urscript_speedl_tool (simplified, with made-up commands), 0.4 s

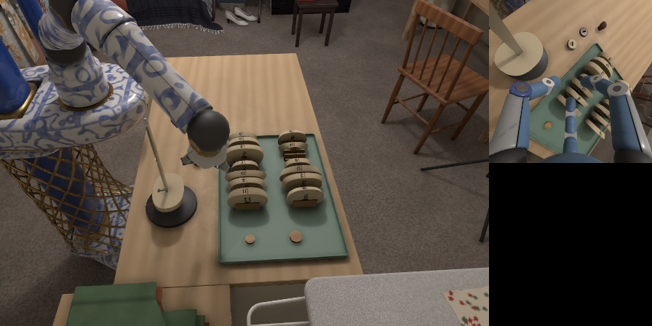R -96 599 549, -12 84 53, 93 -9 35, 38, tips 0 -27 147, 23 13 146, -23 14 147. Base. Camera 803, 0 75 66, 100 0 0

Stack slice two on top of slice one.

speedl(in_tool([0.055, 0.135, 0.094, 0.38, -0.44, -1.20]), a=5)
rq_move(187)
set_thumb([0.000, 0.000, 0.000])
set_index([0.000, 0.000, 0.000])
set_middle([0.000, 0.000, 0.000])
set_base([0.000, 0.000, 0.000])
